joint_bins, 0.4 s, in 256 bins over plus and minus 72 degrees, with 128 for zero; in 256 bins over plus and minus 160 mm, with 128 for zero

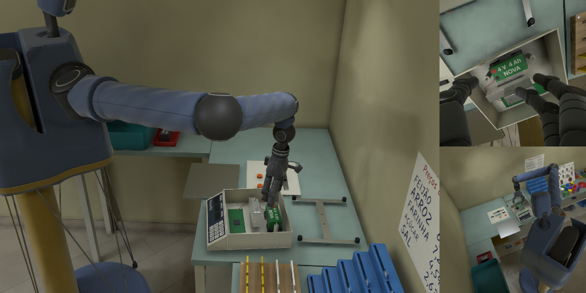R joints 112 65 -126 105 -77 9 -90, 645 -533 138, -11 2 -99, -79 -61 7, 87, tips 0 -78 177, 15 48 178, -15 15 177. Torso joints 742. Base. Camera -79 -1553 1048, 39 78 -49, 89 -45 -1

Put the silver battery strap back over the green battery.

123 115 137 122 129 130 169 104 128 144 128 128 115 128 128 128 128 128 128 128 128
